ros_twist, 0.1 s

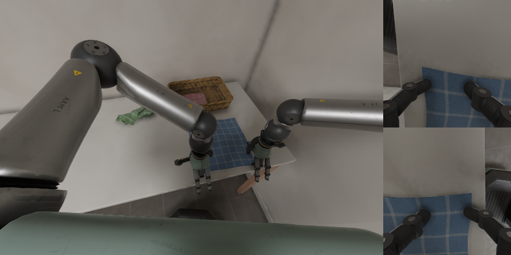R 420 -269 19, 3 2 -100, -98 -20 -3, 42, tips 0 -31 145, 23 102 129, 0 29 146, -23 102 129. L 363 -16 19, 2 1 -100, 96 27 2, 41, tips 0 31 145, 23 -102 129, 0 -28 147, -23 -103 129. Base. Camera 130 1 613, 61 3 -79, 4 -100 0

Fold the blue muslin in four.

right_twist: {linear: {x: -0.002, y: -0.003, z: -0.008}, angular: {x: 0.00, y: 0.00, z: 0.00}}
right_gripper: {position: 0.042}
right_thumb: {thumb_x: 0.000, thumb_y: 0.000, thumb_z: 0.000}
right_index: {index_x: 0.000, index_y: 0.000, index_z: 0.000}
right_middle: {middle_x: 0.000, middle_y: 0.000, middle_z: 0.000}
right_ring: {ring_x: 0.000, ring_y: 0.000, ring_z: 0.000}
left_twist: {linear: {x: 0.000, y: 0.005, z: -0.012}, angular: {x: 0.00, y: 0.00, z: 0.00}}
left_gripper: {position: 0.041}
left_thumb: {thumb_x: 0.000, thumb_y: 0.000, thumb_z: 0.000}
left_index: {index_x: 0.000, index_y: 0.000, index_z: 0.000}
left_middle: {middle_x: 0.000, middle_y: -0.009, middle_z: -0.002}
left_ring: {ring_x: 0.000, ring_y: 0.000, ring_z: 0.000}
cmd_vel: {linear: {x: 0.000, y: 0.000}, angular: {z: 0.00}}
